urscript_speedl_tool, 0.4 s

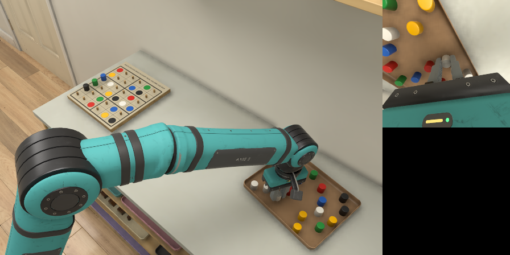R 255 856 534, 0 100 0, -95 0 -30, 20. Camera 886, 0 73 69, 100 0 0

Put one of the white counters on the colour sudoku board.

speedl(in_tool([-0.139, 0.115, -0.089, 0.00, 0.00, -0.02]), a=5)
rq_move(227)
